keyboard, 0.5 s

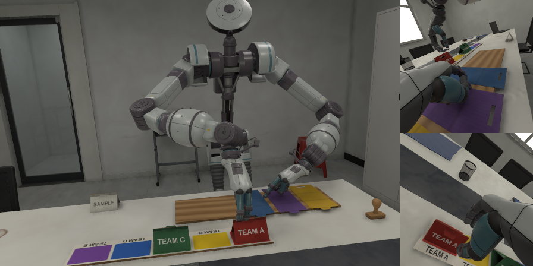R 113 444 816, -2 99 16, 6 16 -99, 55, tips 21 20 153, 30 96 155, 6 96 155. L 319 550 1108, -41 91 7, 66 25 71, 0, tips 44 -96 117, 40 -136 149, 7 -50 81. Base. Camera 564, -1 21 98, 100 6 0

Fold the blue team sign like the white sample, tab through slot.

R> d40 r6 w76 i3 q10 j3 z2
